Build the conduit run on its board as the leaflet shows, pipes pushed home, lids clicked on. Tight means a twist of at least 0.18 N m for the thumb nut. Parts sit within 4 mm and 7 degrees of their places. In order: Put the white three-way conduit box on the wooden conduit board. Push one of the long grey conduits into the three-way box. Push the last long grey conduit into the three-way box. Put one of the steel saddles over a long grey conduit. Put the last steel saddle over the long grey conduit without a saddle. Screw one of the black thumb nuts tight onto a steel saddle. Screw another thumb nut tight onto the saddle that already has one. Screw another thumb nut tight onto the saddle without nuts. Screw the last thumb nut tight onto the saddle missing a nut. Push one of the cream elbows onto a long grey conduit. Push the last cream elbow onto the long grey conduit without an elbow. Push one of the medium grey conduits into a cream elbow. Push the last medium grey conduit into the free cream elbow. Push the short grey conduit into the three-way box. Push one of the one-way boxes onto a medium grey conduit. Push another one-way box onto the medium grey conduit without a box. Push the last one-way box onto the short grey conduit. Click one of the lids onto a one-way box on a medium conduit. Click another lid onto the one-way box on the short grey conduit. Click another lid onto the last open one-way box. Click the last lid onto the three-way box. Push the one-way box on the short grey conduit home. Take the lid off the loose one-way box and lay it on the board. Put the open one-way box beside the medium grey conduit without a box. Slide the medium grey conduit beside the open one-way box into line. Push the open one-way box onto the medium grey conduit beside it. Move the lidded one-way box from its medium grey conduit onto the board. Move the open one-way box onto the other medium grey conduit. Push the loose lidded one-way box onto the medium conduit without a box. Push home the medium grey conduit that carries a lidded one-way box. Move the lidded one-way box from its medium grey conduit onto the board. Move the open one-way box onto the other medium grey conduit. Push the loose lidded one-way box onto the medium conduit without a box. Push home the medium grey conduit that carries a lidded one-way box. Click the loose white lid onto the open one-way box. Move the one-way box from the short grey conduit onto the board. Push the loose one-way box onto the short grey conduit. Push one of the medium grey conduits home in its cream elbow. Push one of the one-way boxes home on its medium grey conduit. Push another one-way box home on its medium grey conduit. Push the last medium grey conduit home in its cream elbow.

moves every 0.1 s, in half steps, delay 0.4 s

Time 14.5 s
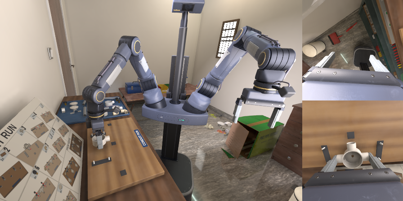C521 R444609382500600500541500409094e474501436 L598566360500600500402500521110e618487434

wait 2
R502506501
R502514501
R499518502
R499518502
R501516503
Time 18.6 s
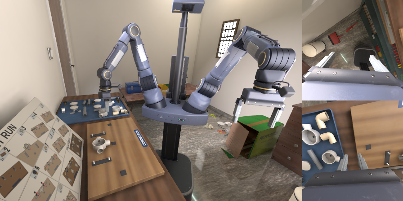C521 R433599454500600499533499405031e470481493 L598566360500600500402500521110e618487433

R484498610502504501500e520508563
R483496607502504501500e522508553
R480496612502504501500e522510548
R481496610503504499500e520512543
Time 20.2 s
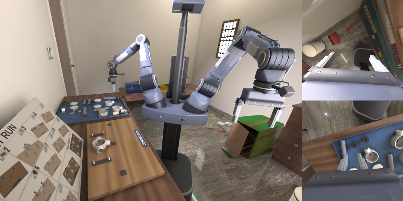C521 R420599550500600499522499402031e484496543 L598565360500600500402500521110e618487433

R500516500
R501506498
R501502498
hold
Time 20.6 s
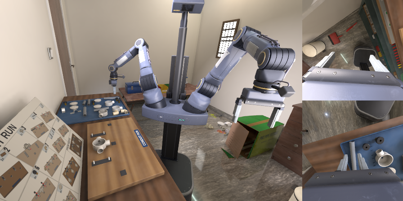C521 R419607553500600500522500402031e481501548 L598565360500600500402500521110e618487433

hold
hold
hold
hold
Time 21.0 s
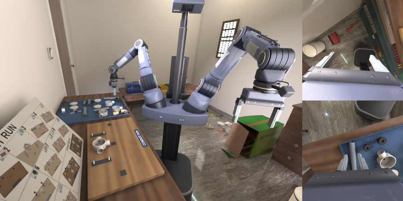C521 R419609553500600500522500402031e480501548 L598565360500600500402500521110e618487433

R500500500
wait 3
R501518498
R501536498
R501540498
R500534500
R500522500
R502512501
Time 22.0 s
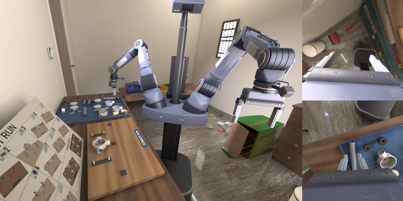C521 R419612553500600500522500402031e478503549 L598565360500600500402500521110e618487433

R502506501
hold
hold
R500498500500500500470
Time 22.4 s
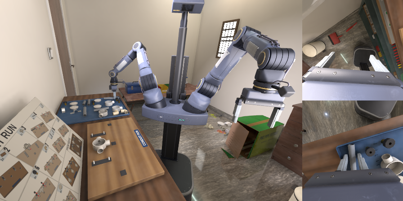C521 R419619552500600500522500402031e476506551 L598565360500600500402500521110e618487433

hold
hold
R502500501
hold
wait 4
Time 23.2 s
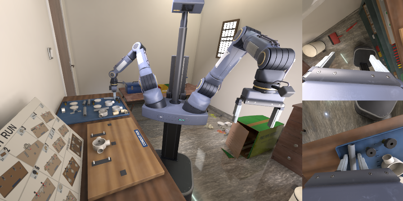C521 R419619553500600500522500402031e476507551 L598565360500600500402500521110e618487433

hold
R500474500
R500446500
R502430501
R503428499
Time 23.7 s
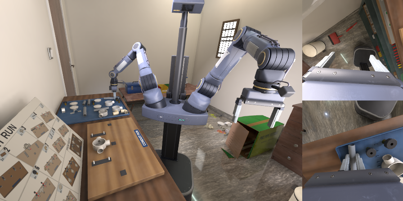C521 R419619553500600500522500402019e476507551 L598565360500600500402500521110e618487433

R501442498
R500462500
R499478502
R501488503
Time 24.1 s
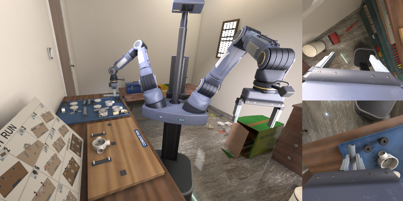C521 R419606553500600500521500402019e481499546 L598565360500600500402500521110e618487433

hold
hold
hold
R498498499
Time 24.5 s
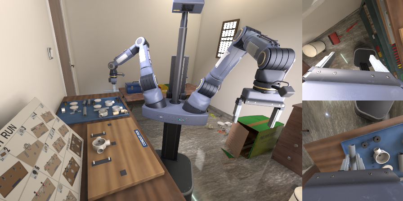C521 R419600552500600500522500402019e483497544 L598565360500600500402500521110e618487433

R496492495500498500500
R491482488500496500500
R482470479500492500500
R473458465500488500500
R466446450500484500500
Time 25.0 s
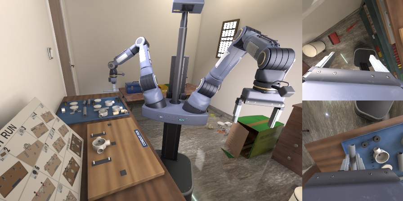C521 R418599552500600500523500403019e483497544 L598565360500600500402500521110e618487433

R460432431500478500500
R462428415500472500500e482474454
R467436409500470500500e480470441
R474448409500470500500e480468432
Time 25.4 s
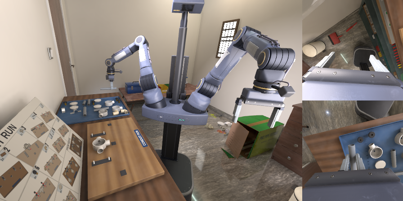C521 R412588543500600500532500405019e481494540 L598565360500600500402500521110e618487433

R482460411498472499500e483468422
R488468414497474501500e486468413
R493478417499476502500e491472408
R498486424500476500500e492480418
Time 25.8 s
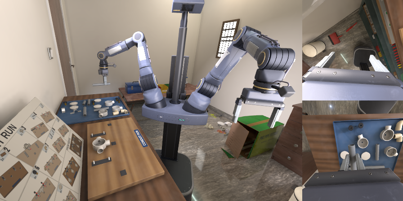C521 R405577526500600501550501413019e477488527 L598565360500600500402500521110e618487433

R500494432500478500500e494490440
R502498437498480499500e497494464
R507500438498480499500e499496477
R509504432500478500500e501498482
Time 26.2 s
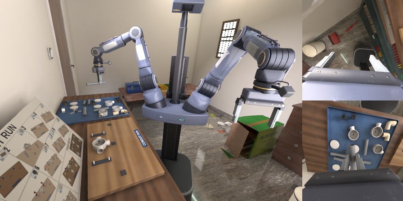C521 R402571506500600501567500426019e474482508 L598566360500600500402500521110e618487433

R513510430500478500500e499500486
R518514425499478502500e496498486
R519516426497476501500e494498485
R525522429498476499500e492502486
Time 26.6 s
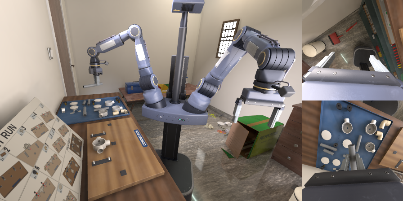C521 R403572493500600501577500436019e474481502 L598566360500600500402500521110e618487433

R530526428500476500500e492504486
R533528431500476500500
R533528438498478499500
R535530439497478501500
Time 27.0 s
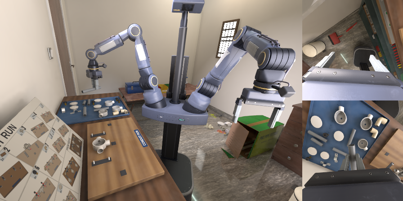C521 R407576477500600500587500450019e472481499 L598566360500600500402500521110e618487433

R535528448499480502500
R536526454500482500500
R536524458500484500500
R532522465498486499500e487504495
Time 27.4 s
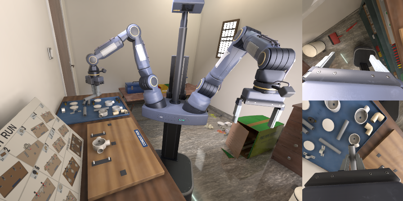C521 R415584461500600500595500468019e470481496 L598565360500600500402500521110e618487433

R529518472498490499500e485506499
R522514480500492500500
R520510484500492500500
R513504489
